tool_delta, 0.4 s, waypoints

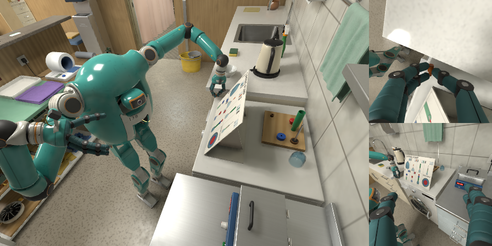R -284 405 396, 87 37 32, 32 6 -95, 126, tips 0 -75 146, 12 74 147, -12 74 147. L 160 739 1017, -10 100 0, 99 10 4, 4, tips 0 11 145, 12 -11 147, -12 -9 147. Base. Camera 777, -5 70 72, 100 7 0

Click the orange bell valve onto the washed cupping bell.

R499499501 L500500498499499500496t500495498i500505498m500505497 B500500500
